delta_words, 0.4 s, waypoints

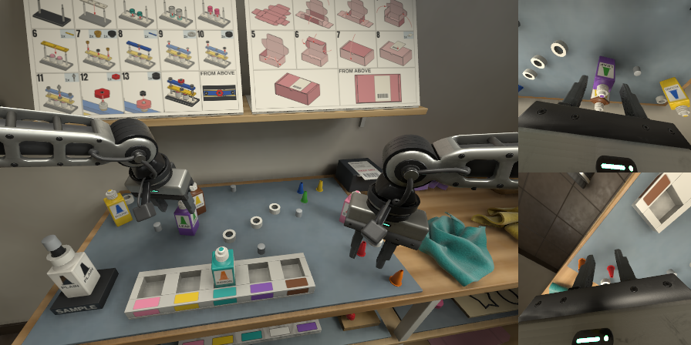R 208 351 263, -1 100 0, -88 -1 47, 36. L -193 333 382, 3 94 34, -100 0 10, 59. Base. Camera 452, 0 53 85, 100 0 0

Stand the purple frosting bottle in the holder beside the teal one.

R right 84 down 28 away 2 cw 9 tipright 1 L right 0 B500500500
